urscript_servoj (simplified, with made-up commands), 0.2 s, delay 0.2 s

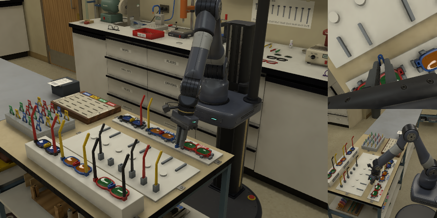R joints -21 39 97 -11 33 42, 497 142 45, 21 -3 -98, -23 -97 -2, 13. Torso joints 540. Base. Camera 1452 892 730, -69 -60 -41, -66 75 1
servoj([-0.3622, 0.6846, 1.6967, -0.1842, 0.5785, 0.7393])
rq_move(225)
set_torso([0.540])
set_base([0.000, 0.000, 0.0000])

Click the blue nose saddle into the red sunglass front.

servoj([-0.4975, 0.6045, 1.8381, -0.1830, 0.4985, 0.6798])
rq_move(235)
